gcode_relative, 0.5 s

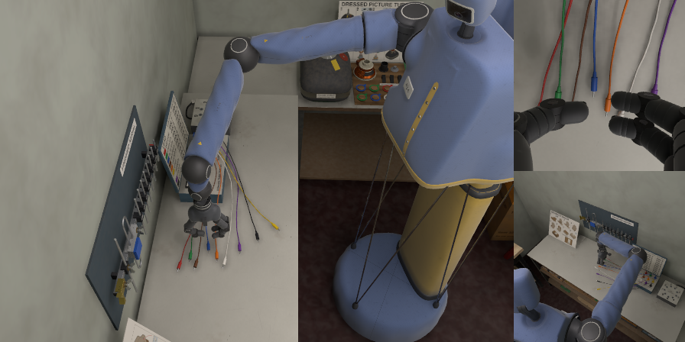R 846 0 896, -1 2 -100, -99 13 2, 23, tips 0 -23 158, 15 22 160, -15 22 160. Base. Camera 897 1048 2503, -14 -62 -77, -97 24 -2

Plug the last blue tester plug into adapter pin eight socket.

G91 G1 X2.0 Y3.9 Z-8.7 A-0.9 B-0.2 C0.7 S22.9
M100 (base) 0.0 0.1 0.1
